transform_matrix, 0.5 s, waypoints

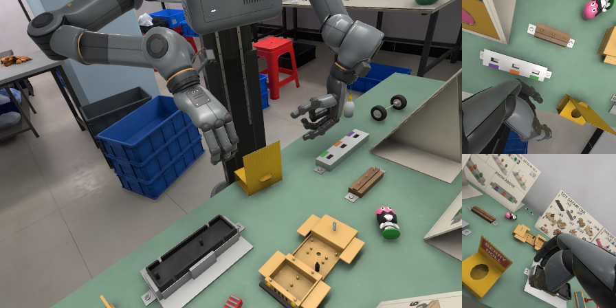R 524 -192 169, 1 1 -100, 95 32 1, 27, tips 17 25 124, 25 69 125, 6 69 124, -15 69 121. L 437 37 112, -18 -91 -38, -4 -38 92, 37, tips 16 -14 125, 27 -83 127, 6 -51 110, -13 -40 67. Base. Camera 1024 -263 510, -80 14 -58, 28 95 -15
right matrix: -0.316 0.949 0.010 0.524 0.949 0.316 0.013 -0.192 0.009 0.014 -1.000 0.169; gripper: 0.027; thumb: 0.017 0.025 0.124; index: 0.025 0.069 0.125; middle: 0.006 0.069 0.124; ring: -0.015 0.069 0.121
left matrix: 0.983 -0.035 -0.181 0.437 -0.181 -0.379 -0.908 0.037 -0.037 0.925 -0.378 0.112; gripper: 0.037; thumb: 0.016 -0.014 0.125; index: 0.027 -0.083 0.127; middle: 0.006 -0.051 0.110; ring: -0.013 -0.040 0.067
base: 0.000 0.000 0.000

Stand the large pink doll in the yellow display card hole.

right matrix: -0.316 0.949 0.010 0.524 0.949 0.316 0.013 -0.192 0.009 0.014 -1.000 0.168; index: 0.026 0.069 0.125; middle: 0.006 0.068 0.124
left matrix: 0.983 -0.035 -0.181 0.437 -0.181 -0.379 -0.908 0.037 -0.037 0.925 -0.379 0.112; gripper: 0.070; thumb: 0.017 0.013 0.122; index: 0.029 -0.105 0.124; middle: 0.006 -0.043 0.076
